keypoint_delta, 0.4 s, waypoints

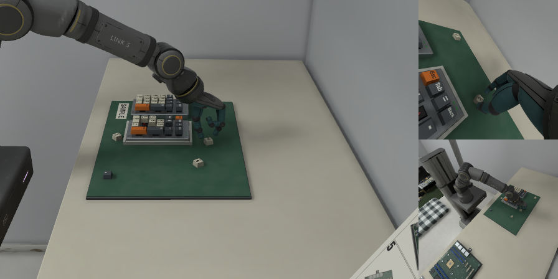R 16 571 1073, 0 100 0, 92 0 38, 12, tips 12 22 105, 13 57 105, 5 36 62. Base. Camera 607, 1 48 88, 100 -3 0

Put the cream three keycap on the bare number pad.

R501513500505500501497500498t500500500i500500500m500500501 B500500500
